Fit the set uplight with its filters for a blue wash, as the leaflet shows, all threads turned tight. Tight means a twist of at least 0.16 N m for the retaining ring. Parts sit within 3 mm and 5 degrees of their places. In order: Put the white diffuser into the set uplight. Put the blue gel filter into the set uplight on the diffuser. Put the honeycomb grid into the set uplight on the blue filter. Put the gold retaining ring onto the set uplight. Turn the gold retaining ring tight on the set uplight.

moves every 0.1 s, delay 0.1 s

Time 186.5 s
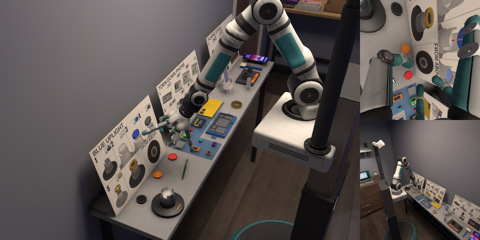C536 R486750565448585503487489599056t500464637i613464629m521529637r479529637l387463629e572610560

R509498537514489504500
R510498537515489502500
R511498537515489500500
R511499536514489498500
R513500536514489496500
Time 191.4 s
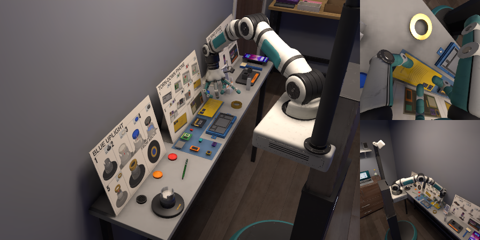C536 R550776688517594472434490426056t500464637i613464629m521529637r479529637l387463629e579657632

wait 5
R502502505
R505506512
R507508517500499500500
R507507518
R504507511
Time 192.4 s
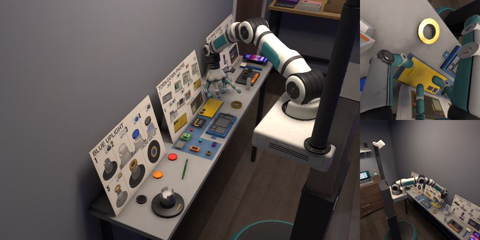C536 R552779694518594472434490425056t500464637i613464629m521529637r479529637l387463629e579662634

R502508503501500501500
R501507500
R501506498
R503503495500503500500
R507501490500506500500
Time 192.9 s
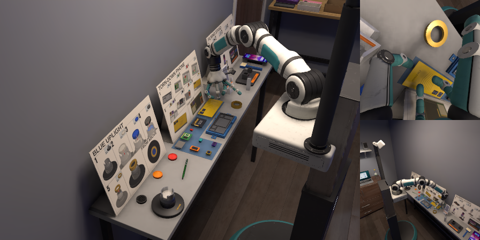C536 R553783696516595473434490425056t500464637i613464629m521529637r479529637l386463628e580667636

R511501487499509499500
R513500485499511499500
R513500484499512500500l503500503
R513499483499512500500
R513499484499512499500l504501504
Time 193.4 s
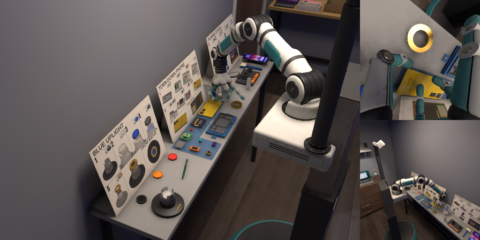C536 R559783688511595470421490439056t500464637i613464629m521529637r479529637l384463626e583659635

R513499484499513499500l505501505
R514500484499513500500
R514500485499513500500l505501504
R514500485499514500500
R514500485498514500500
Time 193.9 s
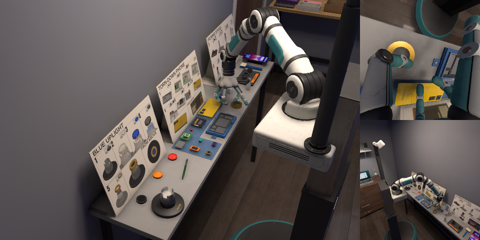C536 R566783681503595469409490460056t500464637i613464629m521529637r479529637l387463629e588650634

R515500486498514499500
R515500487498514499500l504500503
R511500490499511500500l504500503
R508500493499507500500l503500503
R504500496498504500500
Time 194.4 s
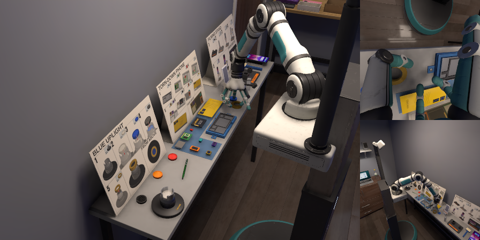C536 R572783674496595469402490483056t500464637i613464629m521529637r479529637l388464629e594644633

R502500498
hold
Rl504500503
hold
R500499499t500502498m499499498r501499498l502500501
R500492499t500502499m499499499r501499499l501500501
R501485500499500500500t500504499i497501503m498497499r502497499l503501503
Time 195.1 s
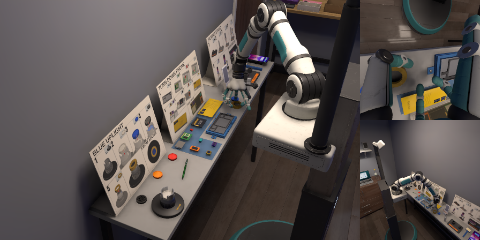C536 R573783674495595469402490485055t500465637i613464629m521529637r479529637l388463629e595643633

R504484507502501498500t500507497i494502505m497495498r503495498l505502504
R509488514506502495500m497495498r503495498l506502505
R512492521508503492500t500498500i502499498m501501500r499502500l497499497
R512495525509504492500t500497501i503498497m501501499r499501499l496499497
R505498528511504496500t500495501i505498496m502503500r498503500l495498496
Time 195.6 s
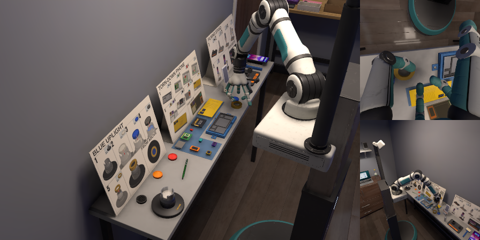C536 R576777680501597476401498488043t500471633i608465634m518524635r482524635l393465634e596640631

R498502529511504499500
R493509529511504501500l499500499
R492514528511504503500
R494512522509503503500
R497508514506501502500l497499497
